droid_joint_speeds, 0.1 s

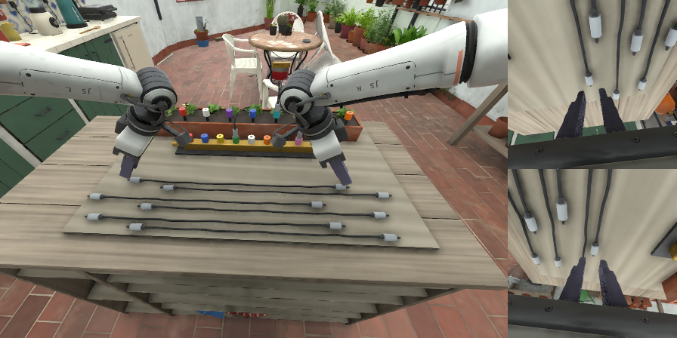R joints 115 15 -126 88 -78 96 -26, 482 -231 69, -3 -57 -82, 100 -5 0, 25. L joints 116 29 -129 92 -89 93 -39, 506 330 70, 2 58 -81, -100 4 0, 25. Torso joints 323. Base. Head 0 46. Camera 151 0 434, 70 0 -72, 0 -100 0

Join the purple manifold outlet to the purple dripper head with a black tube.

[0.00, -0.01, 0.00, -0.01, 0.00, 0.00, -0.01, 0.80, 0.00, 0.00, 0.00, -0.01, 0.00, 0.00, -0.01, 0.80, 0.000, 0.000, 0.000, 0.00, 0.00, 0.00]
